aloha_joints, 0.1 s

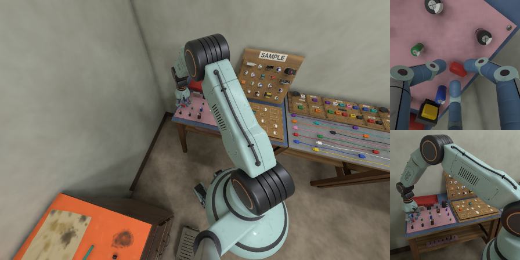R joints 7 50 79 1 43 -50, 570 -70 29, 0 0 -100, 73 68 0, 29, tips 0 -22 146, 20 11 146, -20 12 146. Torso joints 268. Base. Head -32 61. Camera 29 176 728, 41 -26 -87, -53 -85 0
[0.114, 0.870, 1.377, 0.017, 0.752, -0.877, 0.21, 0.000, -0.022, 0.146, 0.020, 0.011, 0.146, -0.020, 0.012, 0.146, 0.268, 0.000, 0.000, 0.000, -0.557, 1.065]

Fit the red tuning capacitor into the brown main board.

[0.116, 0.889, 1.377, 0.022, 0.730, -0.885, 0.21, 0.000, -0.022, 0.146, 0.019, 0.011, 0.146, -0.020, 0.012, 0.146, 0.268, 0.000, 0.000, 0.000, -0.557, 1.063]
